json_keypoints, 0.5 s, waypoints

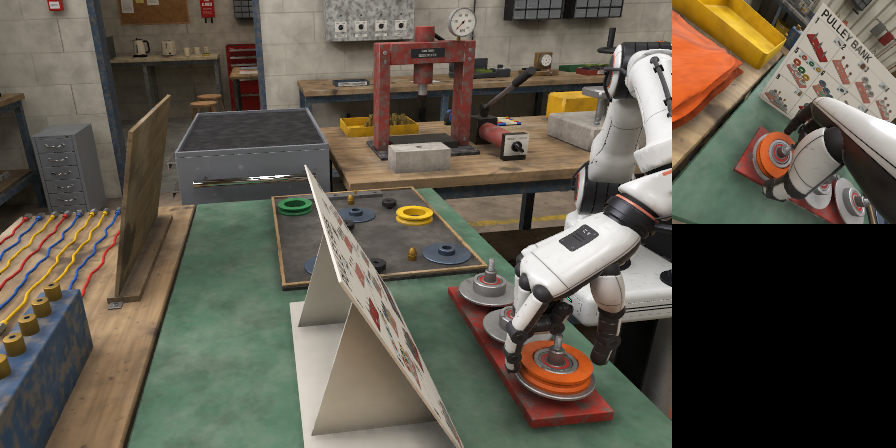R 487 551 66, 0 -1 -100, 100 -3 0, 67, tips 21 6 177, 21 127 178, 9 61 104, -14 57 92, -31 57 82. Base. Camera 854 1091 501, -12 -92 -37, -99 14 -3
{"arm": {"points": [487.0, 551.3, 186.2, 443.4, 552.0, 66.1, 530.6, 549.3, 66.2], "thumb": [21.0, 5.7, 176.8], "index": [20.9, 127.2, 177.9], "middle": [9.1, 61.1, 104.0], "ring": [-13.8, 57.4, 92.3], "little": [-30.7, 57.2, 82.1]}, "base": [0.0, 0.0, 0.000]}

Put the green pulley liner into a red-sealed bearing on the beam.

{"arm": {"points": [496.2, 518.0, 265.3, 452.5, 519.3, 145.2, 540.2, 515.4, 145.4], "thumb": [21.1, 5.0, 176.8], "index": [21.0, 127.1, 177.9], "middle": [9.1, 62.4, 106.0], "ring": [-14.0, 57.4, 93.6], "little": [-30.5, 56.1, 83.6]}, "base": [0.2, 0.0, 0.000]}
